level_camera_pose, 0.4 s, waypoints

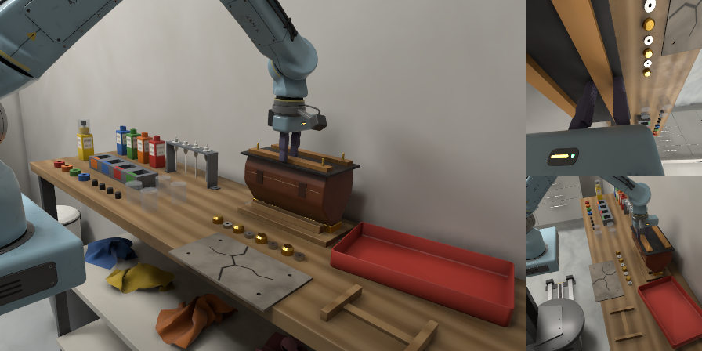R 57 181 775, 0 100 0, -67 0 -74, 25. Base. Camera 350, 1 28 96, 100 -5 0
R514545444500600500433500426025 B500500500

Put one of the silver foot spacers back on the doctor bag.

R514544443499600500433499426038
